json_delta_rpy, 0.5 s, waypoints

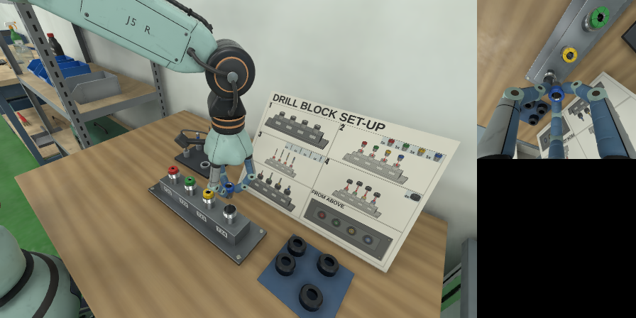R 369 -268 140, 0 1 -100, 99 12 0, 20, tips 0 -18 146, 16 9 146, -16 9 146. Base. Camera 107 -513 481, 62 51 -59, 65 -76 1

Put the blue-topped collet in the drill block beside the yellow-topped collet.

{"arm": {"position": {"x": -8.4, "y": -13.4, "z": -10.5}, "rotation": {"roll": -0.3, "pitch": 0.2, "yaw": 0.0}, "grip": 0.04, "thumb": {"thumb_x": 0.0, "thumb_y": 10.5, "thumb_z": -5.0}, "index": {"index_x": -14.8, "index_y": -8.8, "index_z": -7.9}, "middle": {"middle_x": 12.8, "middle_y": -8.0, "middle_z": -6.9}}, "base": {"forward": 0.1, "left": -0.3, "turn_left": 0.0}}
